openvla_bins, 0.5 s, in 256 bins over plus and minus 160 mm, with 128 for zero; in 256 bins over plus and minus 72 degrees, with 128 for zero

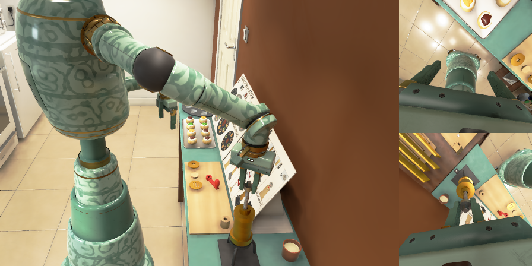R 137 150 945, -5 86 51, -91 -25 34, 24. L -148 -55 1539, -4 86 51, 51 45 -73, 110. Base. Camera 881, 4 -86 -51

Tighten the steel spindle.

128 128 128 127 139 134 81 128 128 128 128 128 128 255 128 128 128
